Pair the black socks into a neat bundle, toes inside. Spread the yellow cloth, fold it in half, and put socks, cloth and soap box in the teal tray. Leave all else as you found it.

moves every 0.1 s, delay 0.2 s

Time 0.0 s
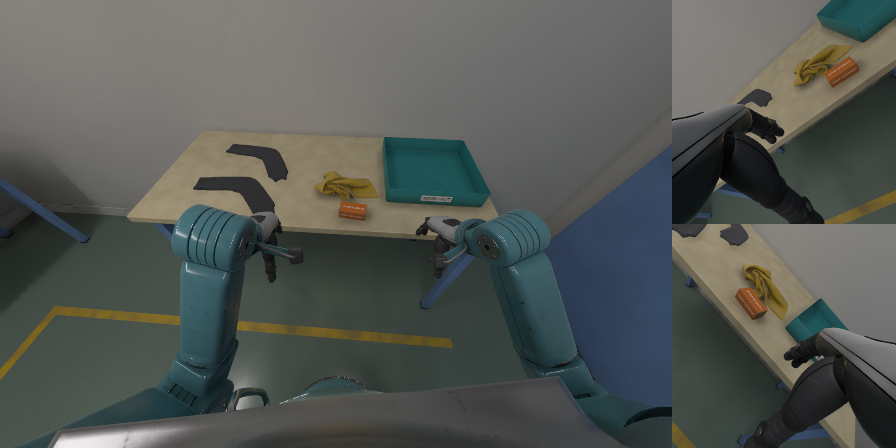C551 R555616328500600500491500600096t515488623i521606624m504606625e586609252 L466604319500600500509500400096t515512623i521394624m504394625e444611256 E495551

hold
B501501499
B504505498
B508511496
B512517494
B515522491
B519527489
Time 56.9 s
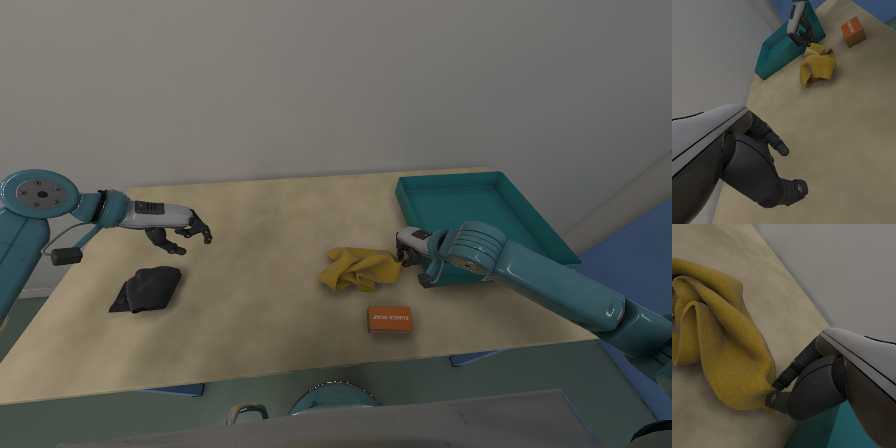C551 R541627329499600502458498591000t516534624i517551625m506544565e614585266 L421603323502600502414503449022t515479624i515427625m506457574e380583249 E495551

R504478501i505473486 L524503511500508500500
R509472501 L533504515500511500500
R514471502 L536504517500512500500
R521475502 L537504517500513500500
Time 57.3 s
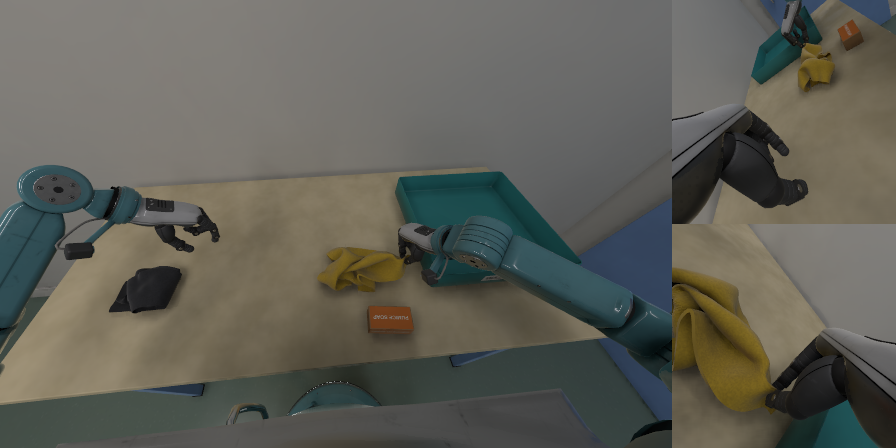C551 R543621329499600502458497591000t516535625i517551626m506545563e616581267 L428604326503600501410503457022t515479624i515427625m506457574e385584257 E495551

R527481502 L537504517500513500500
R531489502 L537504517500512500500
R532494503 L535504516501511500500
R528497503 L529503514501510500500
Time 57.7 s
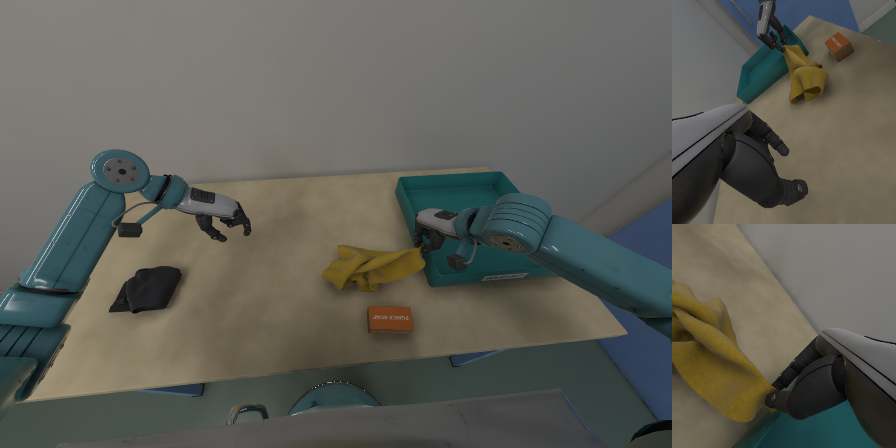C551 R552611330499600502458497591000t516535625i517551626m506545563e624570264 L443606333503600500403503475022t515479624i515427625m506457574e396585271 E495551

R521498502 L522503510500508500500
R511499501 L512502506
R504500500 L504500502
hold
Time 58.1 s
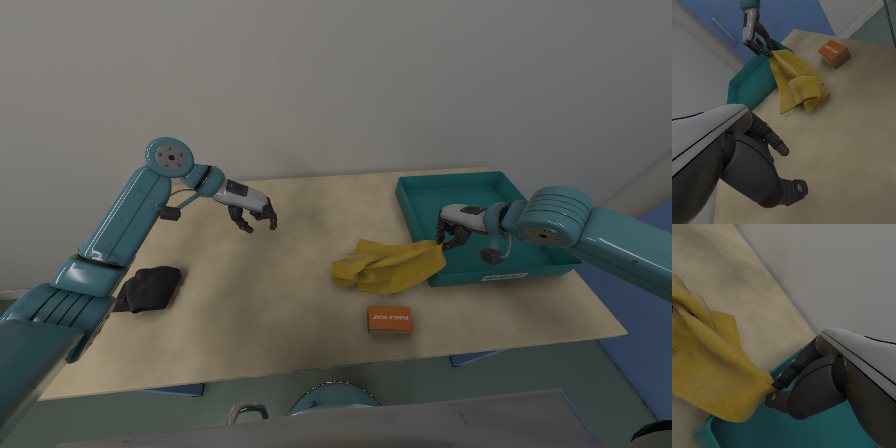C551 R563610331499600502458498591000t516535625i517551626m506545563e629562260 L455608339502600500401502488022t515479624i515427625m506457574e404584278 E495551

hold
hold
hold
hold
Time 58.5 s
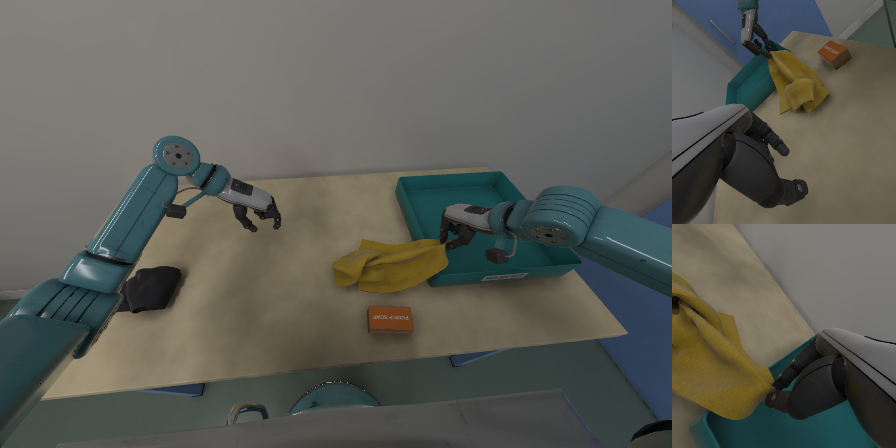C551 R563610331499600502458498591000t516535625i517551626m506545563e629561259 L455607339503600500401503487022t515479624i515427625m506457574e404584278 E495551

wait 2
L514500501501501500500
L529500502502503500500
L542500503504505500500
L549500503505507499500
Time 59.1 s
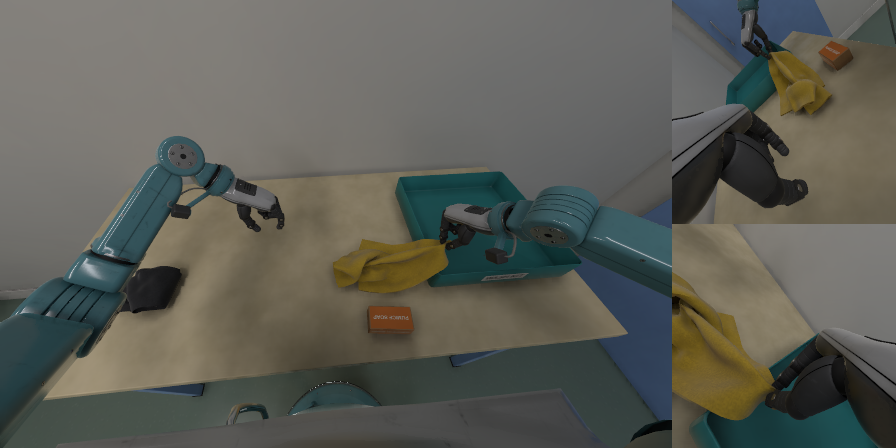C551 R563610331499600502458498591000t516535625i517551626m506545563e629561259 L461608339503600501401503490022t515479624i515427625m506457574e407584280 E495551

L551500503506508499500
L552500503506508500500
L552500503507508500500
L552500503507508499500
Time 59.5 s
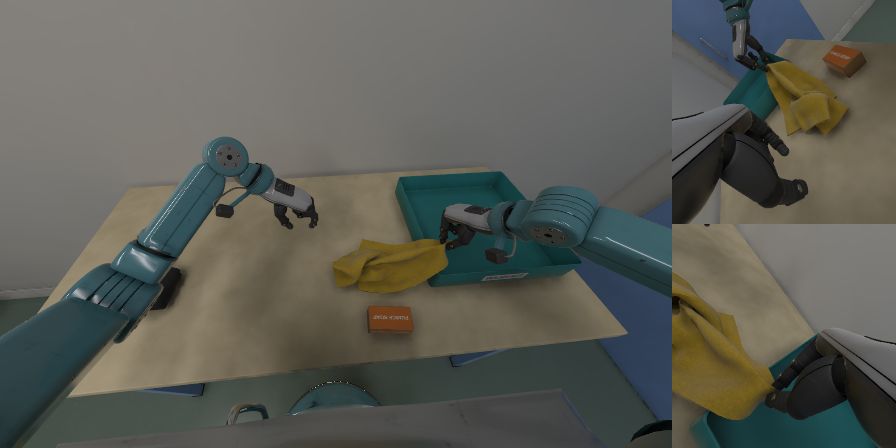C551 R563610331499600502458498591000t516535625i517551626m506545563e629561259 L482608341503600509400503501022t515479624i515427625m506457574e419585286 E495551

L551501502506508499500
L551503503506508499500
L550510503506508499500
L547516502507508499500e529492506
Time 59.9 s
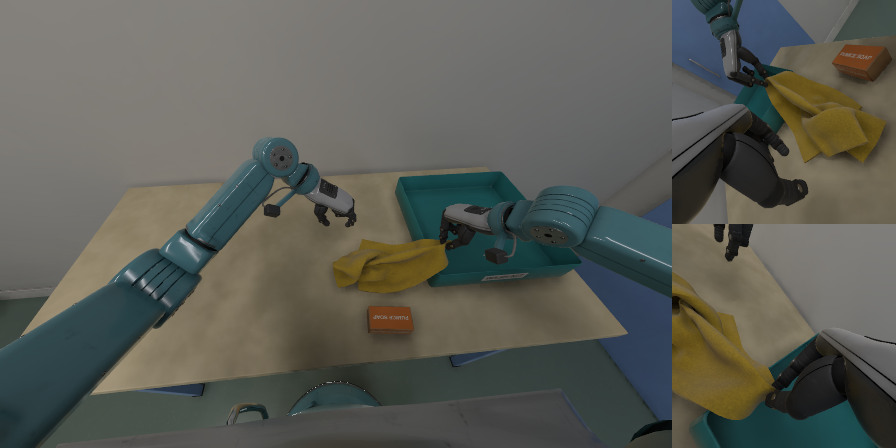C551 R563610331499600502458498591000t516535625i517551626m506545563e629561259 L505608343506598517401504513022t515479624i515427625m506457574e434583291 E495551

L540522501506507499500e520490506
L531525502505506499500e515490506
L521525502504504499500e511493504
L514521501e508496502
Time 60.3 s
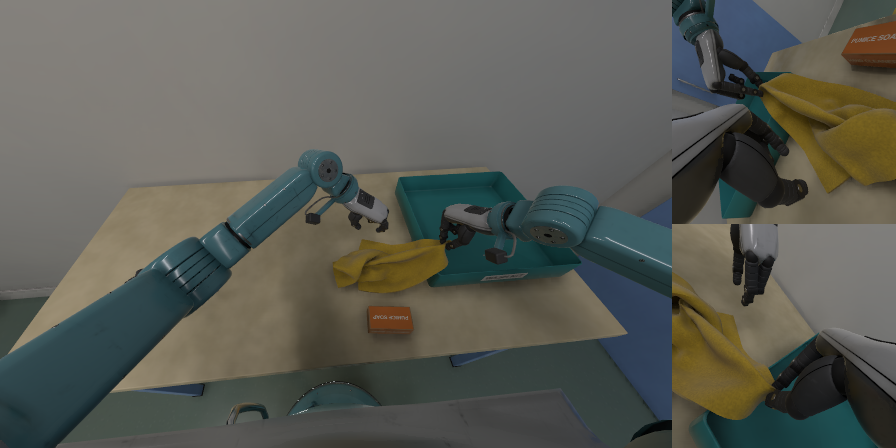C551 R563610331499600502458498591000t516535625i517551626m506545563e629561259 L522617344509597524403502524022t515479624i515427625m506457574e445579293 E495551

L506512500
hold
hold
hold
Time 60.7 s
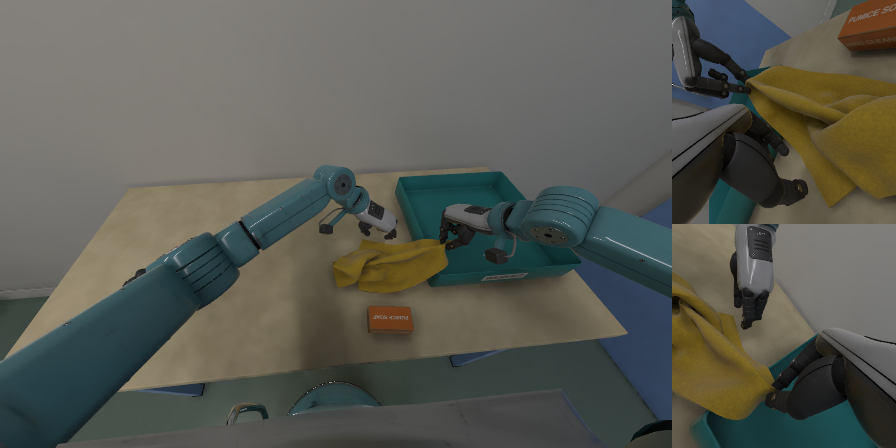C551 R563610331499600502458498591000t516535625i517551626m506545563e629561259 L526623345510596526403503526022t515479624i515427625m506457574e447578294 E495551

L502513501497500501500e507495502
L504526501494500502500e515491503
L504527502495499501500e515493502
L502521501497499500500t500498500i500502500e510496500
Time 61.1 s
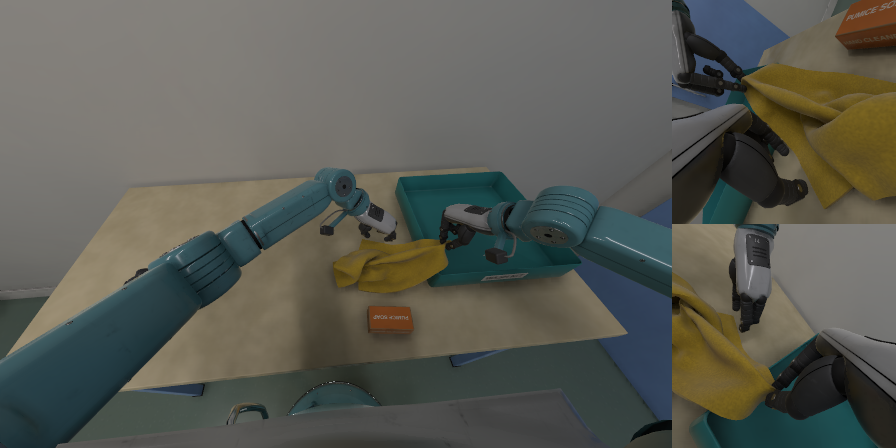C551 R563610331499600502458498591000t516535625i517551626m506545563e629561259 L527628345508597522403502525022t515479624i515427625m506457574e450576294 E495551

L501512500t500496500i500504500e505497500
L502504499t500496500i500505500e503497501
L502501499t500496500i500505500e501497501
L503501499t500496500i500505500e501497501
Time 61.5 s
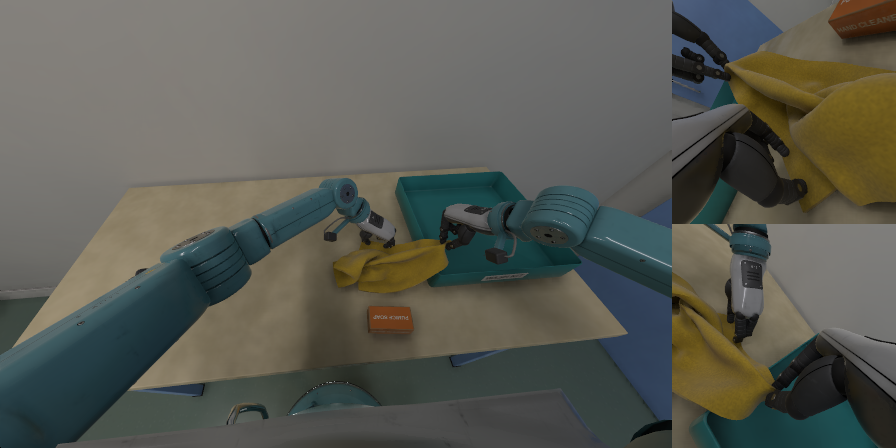C551 R563610331499600502458498591000t516535625i517551626m506545563e629561260 L528634345508598519403503525019t515477624i515430625m506457574e453574295 E495551

L503501499t500496500i500505500e501498502
L502501499t501496500i500505500e502499502
L502501499t501496500i500505500e502498502
L503501499t501496500i501505500e502497501
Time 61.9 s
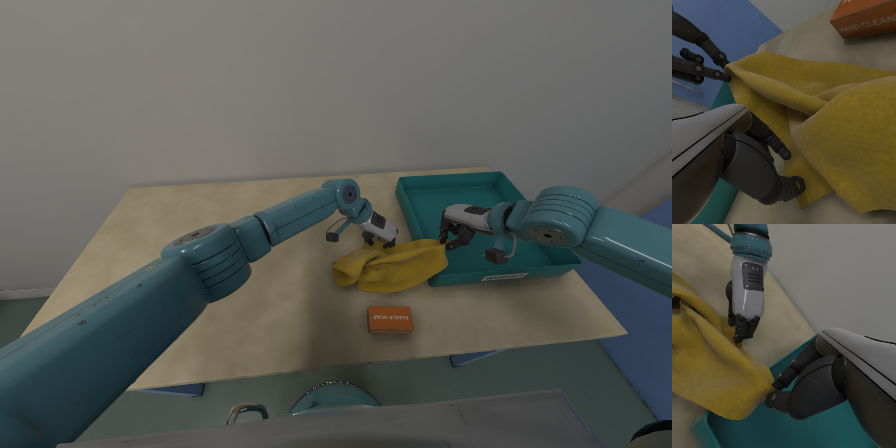C551 R563610331499600502458498591000t516535625i517551626m506545563e629561259 L529633344508598519403503525013t514474624i515435625m506457574e453573295 E495551

L503501499t501495500i501505500e502497501
L502501499i501505500e502497501
L502501499t500495500i500505500e502497501
L503502499t500495500i500506500e503498501
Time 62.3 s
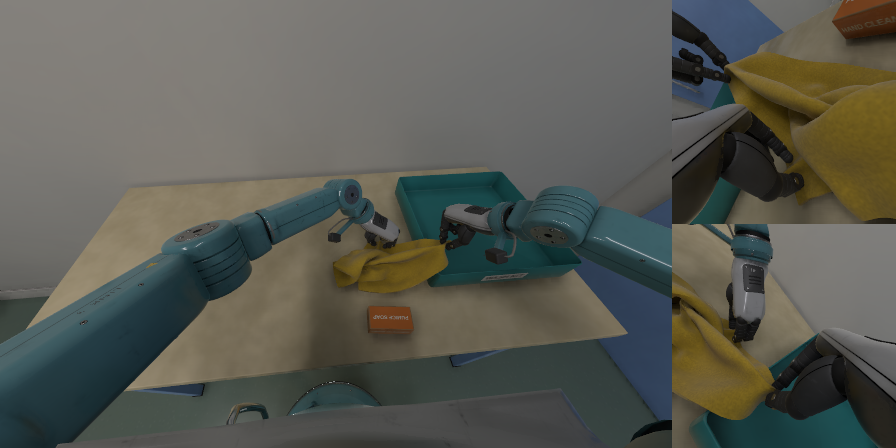C551 R563610331499600502458498591000t516535625i517551626m506545563e629561259 L530634344508598519403503524006t515469624i516440626m506457574e454571296 E495551

L503501499t500495500i500506500
L503501499t501495500i501506500
Lt501495500i501506499
Lt500494500i501507498
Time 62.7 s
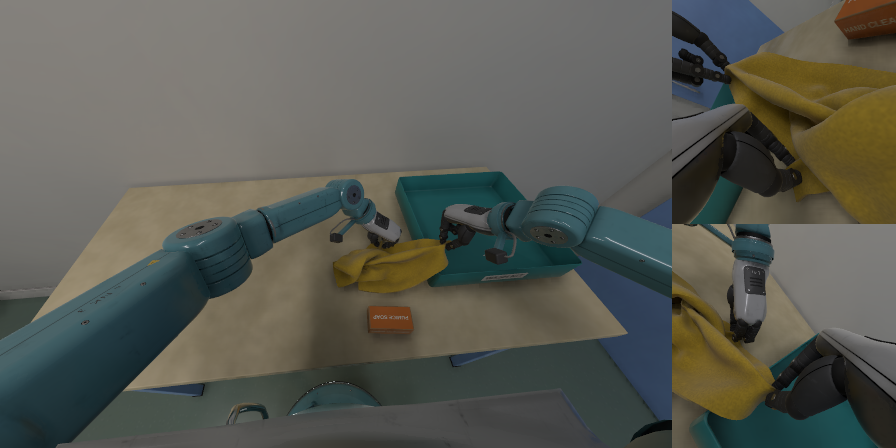C551 R563610331499600502458498591000t516535625i517551626m506545563e629561259 L531633344508598520403503524000t515465625i516446626m506457574e455570296 E495551

Lt500497499i500503499
Lt501487496i502513496m500500499
Lt503477491i504523490m500500497
L500501500t504471487i506529485
L500495500m500500497
L500488499m500500497
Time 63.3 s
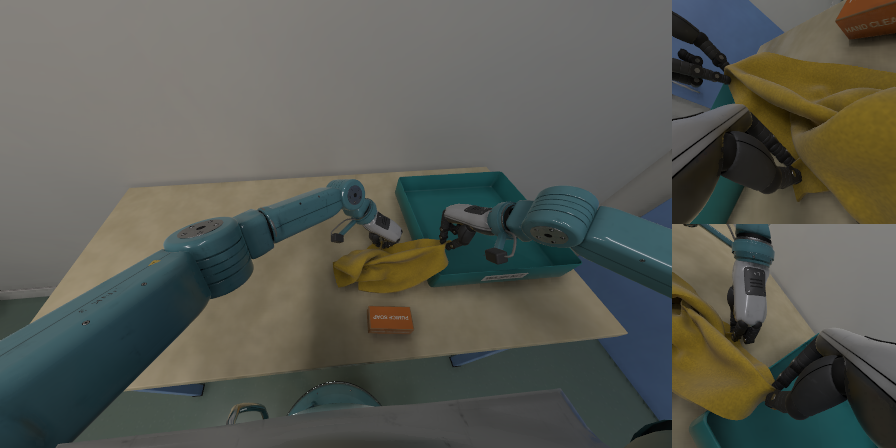C551 R563610331499600502458498591000t516535625i517551626m506545563e629561259 L531633344508598520403503524000t515464625i517448626m506457572e455570296 E495551

L500485499m500500497
L500486499m500500497
L499492500m500500497
Lm500500497
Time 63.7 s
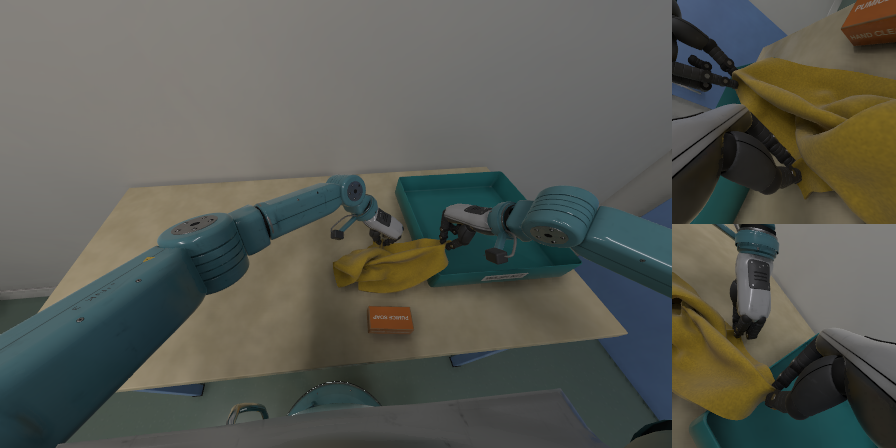C551 R563610331499600502458498591000t516535625i517551626m506545563e629561259 L531629344508598519403503525000t515464625i517449626m506456569e453568297 E495551

L500500500m500500497
Lm500500497
R499498500 L500497500m500499498
R495487500499496501500 L495486498498499501500
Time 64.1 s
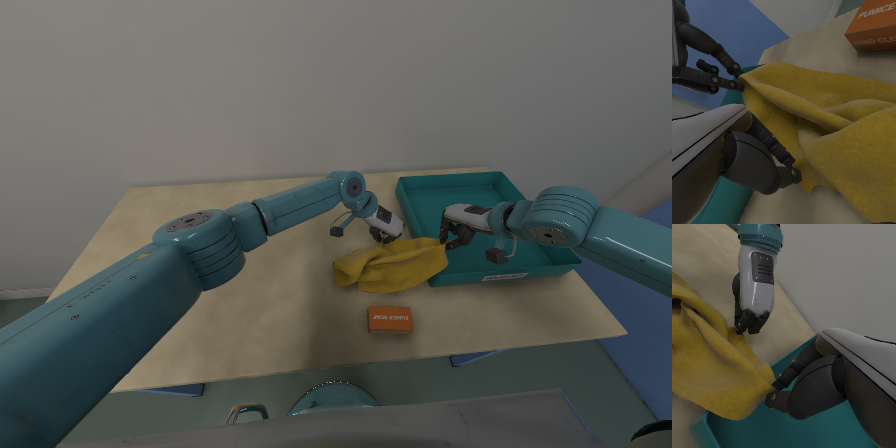C551 R563610331499600502458498591000t516535625i517551626m506545563e629561259 L531627344508598519403503525000t515464625i517449626m506456565e452568298 E495551

R491475500498493501500 L488472497497498501500m500499499
R488464500497490501500 L482459496495497500500e471477511
R484459499497488502500i505473486 L479452494494496500500e469472511
R483457499497487503500 L478450493493496501500e470475507
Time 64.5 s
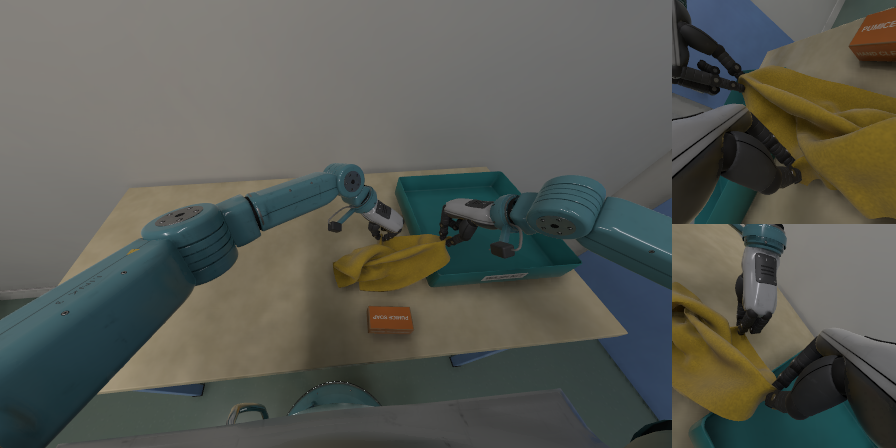C551 R561603331498600500452499588000t516535625i517551626m506545563e628561263 L528619343507598517403503522000t515464625i517449626m506455563e444563301 E495551

R481457498496486503500 L477451492493496500500e471477505
R478458497496486502500 L474453491493496500500e471476503
R475461496496487502500 L470454490493496501500
R471465494496487502500t502528488 L467457488493497501500
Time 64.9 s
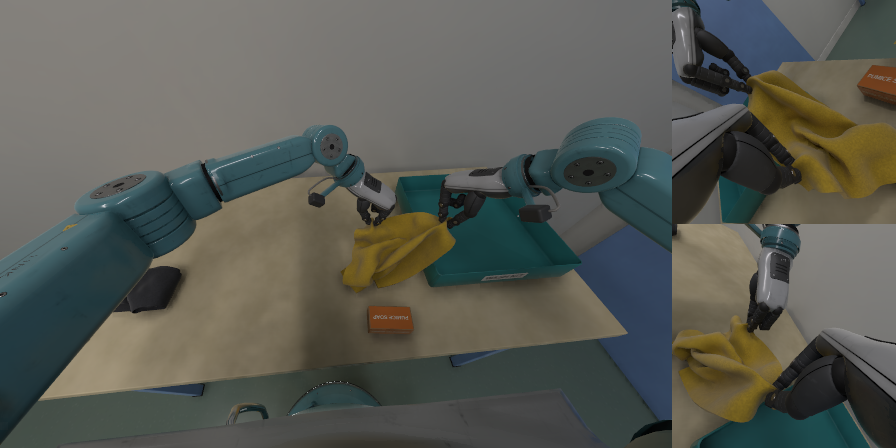C551 R553584330495600495435501576000t516535625i517551626m506545563e623561274 L518598339506599508401505516000t515464625i517449626m506455563e431552303 E495551

R468468493496487502500 L464460487493497500500
R464472492496487502500 L461464485493496500500
R461475490496487502500 L458469483493496501500
R459480488496487502500 L455474482493496501500t504471488e461488486
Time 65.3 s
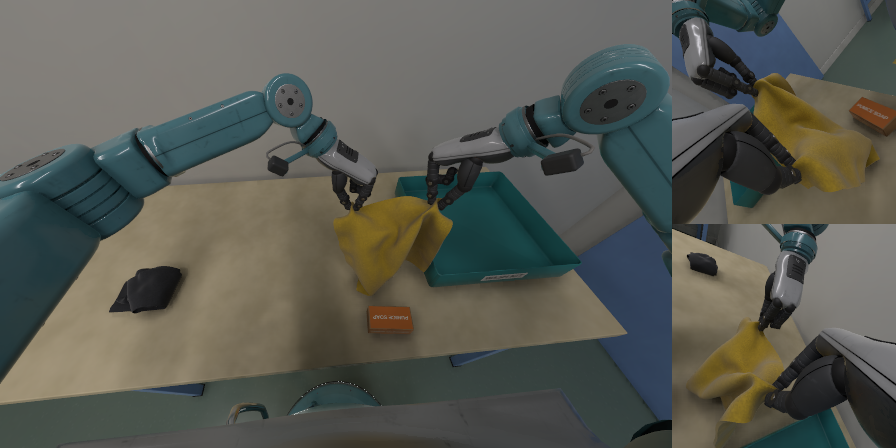C551 R540570327494599488422502562000t517535625i517551625m506545563e612561289 L504580333505600499401505510000t514464625i517449626m506455563e417545301 E495551

R457485487496487503500 L453478481493496500500e459490482
R455490485496487503500 L452482479493496500500
R455492483497487503500 L452486477492496501500
R458494479497487503500 L454488472492496501500
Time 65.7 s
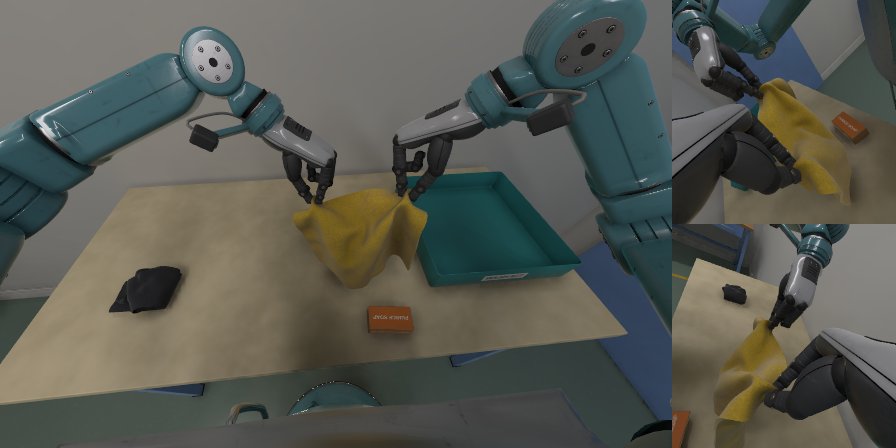C551 R522562321494598481411503546000t517535625i517551625m506545563e597559302 L484569325505599491400506503000t514464625i517449626m506455563e399541293 E495551

R461496474496487502500 L457489468493496500500
R464498469496487502500 L461491463493497500500e464497466
R468499465497487503500 L465492459493497501500
R474500461497487503500 L471494455493496501500
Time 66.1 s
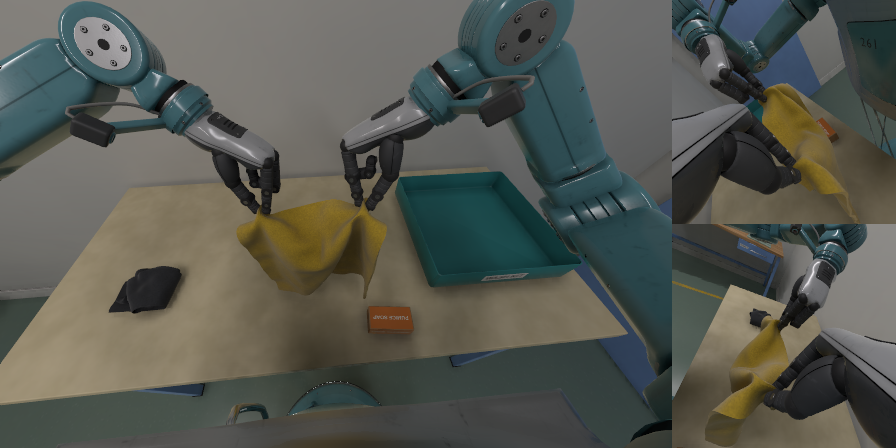C551 R504559311495597475404502527000t518535625i517551625m506545563e582559309 L465564312506598482400505497000t514464625i517449626m506455563e383541280 E495551

R479501458496487503500 L476495452493496501500
R484503459496487502500 L480497453493497500500
R488503462496489502500 L485498457493497500500
R493503469497491502500 L490499465494497500500
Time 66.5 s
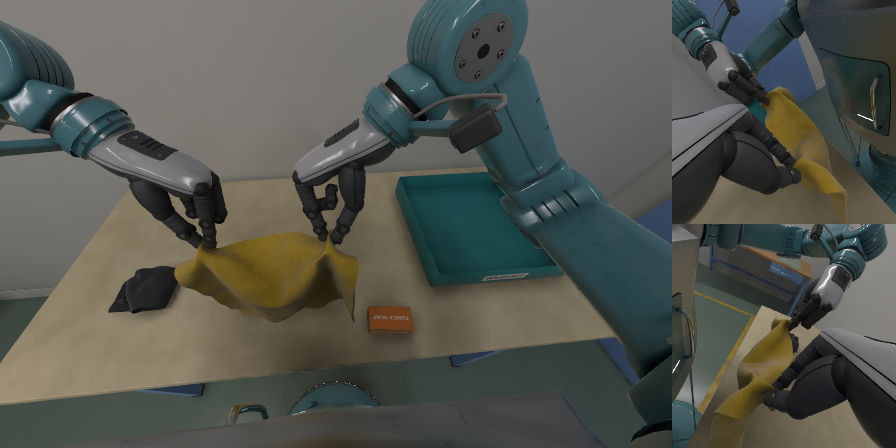C551 R494559294497595469400500508000t518535625i517551625m506545563e573562311 L454561292506596473401503491000t514464625i517449626m506455563e372540263 E495551

R497503476498493501500 L494500473496498500500
R499502487499496501500 L498500485
L500500495498500500500
hold
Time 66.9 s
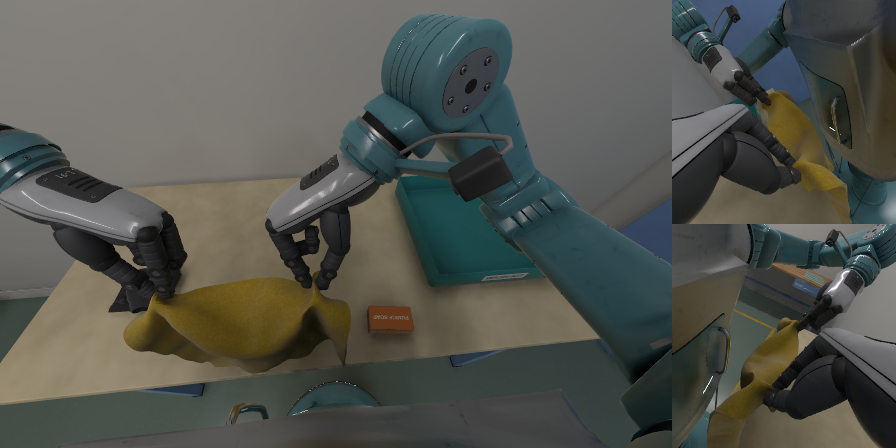C551 R491561281499594466400498496000t519535625i517551625m506545563e569564311 L450561278507594467401503487000t514464625i517449626m506455563e368539253 E495551

L500500501
hold
hold
hold
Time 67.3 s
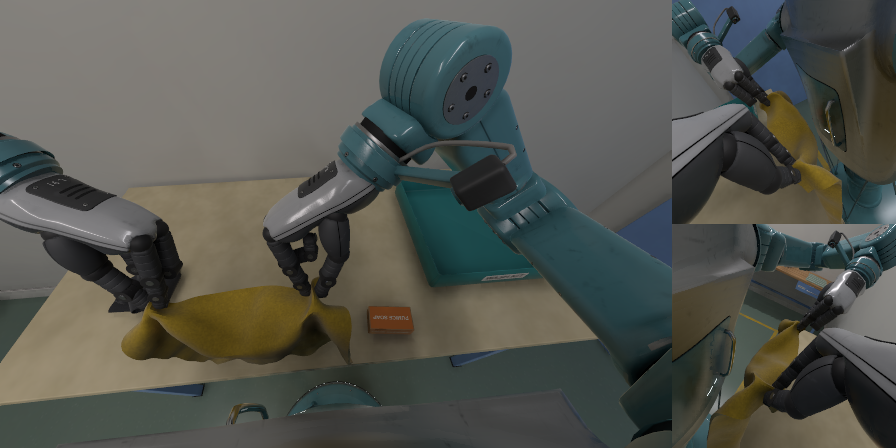C551 R491561281499594466400497496000t519535625i517551625m506545563e569564311 L450561277507594466401502487000t514464625i517449626m506455563e368539253 E495551

hold
hold
hold
hold
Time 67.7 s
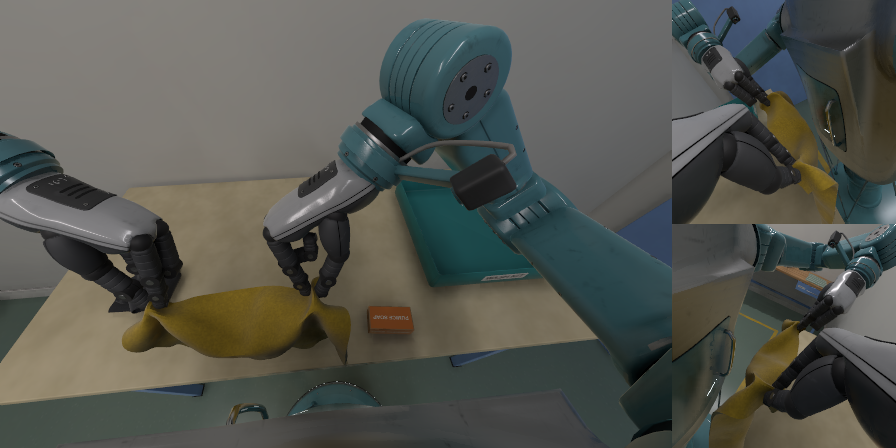C551 R491561281499594466400497496000t519535625i517551625m506545563e569564311 L450561277507594466401502487000t514464625i517449626m506455563e368539253 E495551

hold
hold
hold
hold
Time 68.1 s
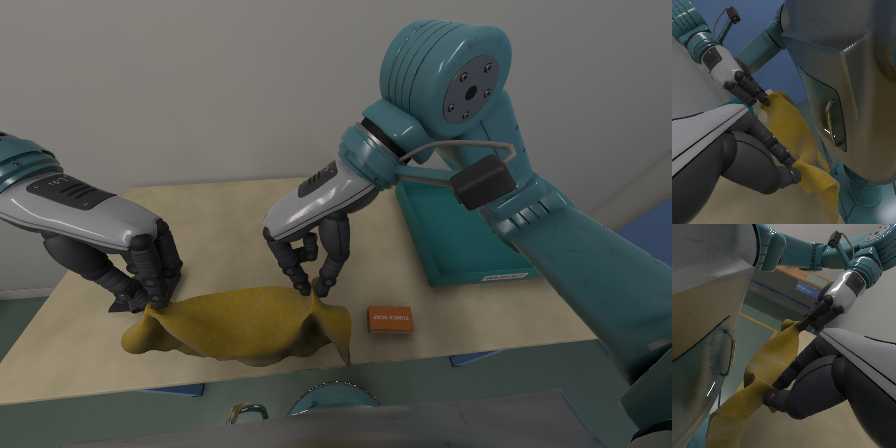C551 R491561281499594466400497496000t519535625i517551625m506545563e569564311 L450561277507594466401503487000t514464625i517449626m506455563e368539253 E495551

hold
hold
hold
hold
